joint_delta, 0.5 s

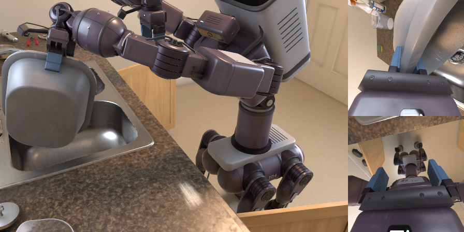R joints 152 57 -71 110 -53 100 -87, 530 -18 282, 0 0 -100, 0 -100 0, 94. L joints 142 33 -79 52 52 -113 23, 882 81 278, 42 65 -63, -1 -69 -72, 23. Torso joints 93. Camera 963 1016 671, -38 -76 -53, -90 44 0

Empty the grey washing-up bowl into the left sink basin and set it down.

R499500500500500500500500 L495521525485517511492477
